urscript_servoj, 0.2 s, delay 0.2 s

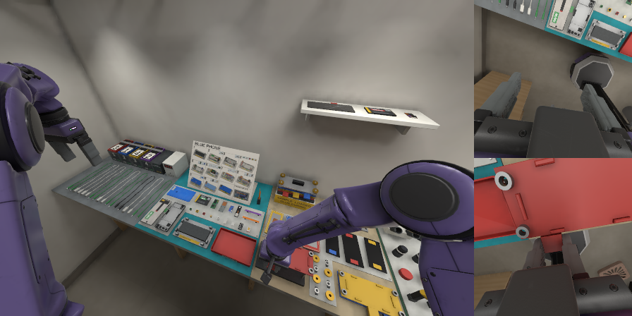R joints 126 -5 30 114 -49 -30 91, 384 -58 96, 1 0 -100, -14 -99 0, 29. L joints 154 6 -53 78 48 -98 -24, 416 569 468, 0 0 -100, 0 -100 0, 94. Torso joints 788. Base. Camera 136 19 764, 78 17 -60, 21 -98 0
servoj([2.2007, -0.0807, 0.5231, 1.9848, -0.8528, -0.5223, 1.5957]) # right
rq_move(176) # right
servoj([2.6803, 0.1088, -0.9332, 1.3554, 0.8299, -1.7104, -0.4254]) # left
rq_move(0) # left
set_torso([0.788])
set_base([0.000, 0.000, 0.0000])

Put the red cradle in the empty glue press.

servoj([2.1688, -0.1069, 0.5350, 1.9463, -0.8640, -0.5288, 1.6237]) # right
rq_move(201) # right
servoj([2.6802, 0.1101, -0.9332, 1.3539, 0.8302, -1.7119, -0.4250]) # left
set_base([0.000, 0.000, -0.0003])
